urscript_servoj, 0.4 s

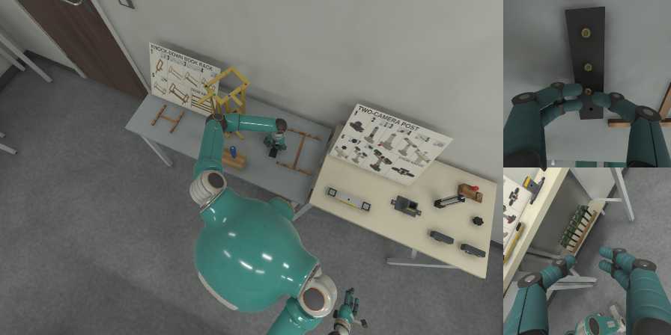R joints -54 7 35 127 -87 37 -110, 120 -469 74, 81 -6 -58, -46 -69 -56, 34, tips 0 -26 145, 12 25 146, -12 25 146. L joints 66 54 -69 88 74 -75 153, 485 244 20, -2 0 -100, 26 -97 -1, 12, tips 0 15 129, 12 -14 131, -12 -13 130. Torso joints 465. Base. Camera -40 -12 1295, 26 20 -94, 64 -77 1
servoj([-0.9463, 0.1139, 0.6053, 2.2124, -1.5199, 0.6532, -1.9131]) # right
rq_move(187) # right
set_thumb([0.000, -0.026, 0.145]) # right
set_index([0.012, 0.025, 0.146]) # right
set_middle([-0.012, 0.025, 0.146]) # right
servoj([1.1443, 0.9458, -1.1965, 1.5279, 1.2858, -1.3028, 2.6642]) # left
rq_move(231) # left
set_thumb([0.000, 0.015, 0.129]) # left
set_index([0.012, -0.014, 0.131]) # left
set_middle([-0.012, -0.013, 0.130]) # left
set_torso([0.465])
set_base([0.000, 0.000, 0.0000])

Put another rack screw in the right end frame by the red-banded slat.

set_middle([-0.012, 0.024, 0.147]) # right
servoj([1.1528, 0.9628, -1.1863, 1.5549, 1.2956, -1.3217, 2.6734]) # left
rq_move(230) # left
set_middle([-0.012, -0.014, 0.131]) # left
